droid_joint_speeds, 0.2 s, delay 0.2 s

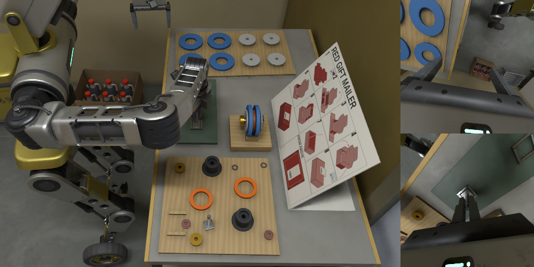R joints 101 18 -112 93 -80 71 -73, 440 -44 61, 0 0 -100, 58 81 0, 9. L joints 135 85 -128 125 -83 94 -53, 323 351 142, 0 0 -100, -100 5 0, 110. Torso joints 415. Base. Camera 364 -737 909, 8 59 -80, 99 -12 0

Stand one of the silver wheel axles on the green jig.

[0.00, 0.00, 0.00, 0.00, 0.00, 0.00, 0.00, 0.67, 0.00, 0.00, 0.00, 0.00, 0.00, 0.00, 0.00, 0.00, 0.000, 0.000, 0.000, 0.00]
